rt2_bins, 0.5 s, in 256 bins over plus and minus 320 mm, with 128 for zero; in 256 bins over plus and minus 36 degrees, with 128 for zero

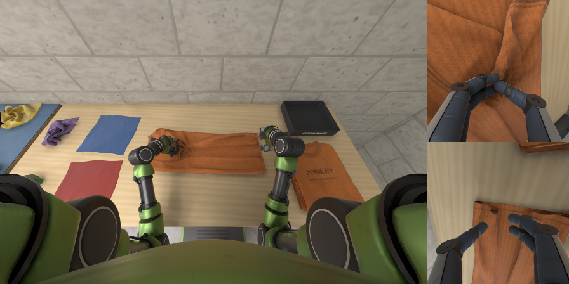R 494 -253 97, 34 0 -94, -92 -21 -33, 35, tips 0 -27 146, 12 26 147, -12 26 147. L 488 204 41, 37 -22 -91, 78 -46 43, 0, tips 0 3 140, 12 -6 144, -12 -7 144. Base. Head 0 58. Camera 101 0 721, 53 0 -85, 0 -100 0

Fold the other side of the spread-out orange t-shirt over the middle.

0 128 128 128 128 130 128 184 128 128 128 128 128 128 128 128 128 128 128 128 128 128 128 255 128 128 128 128 128 128 128 128 128 128 128 128 128 128
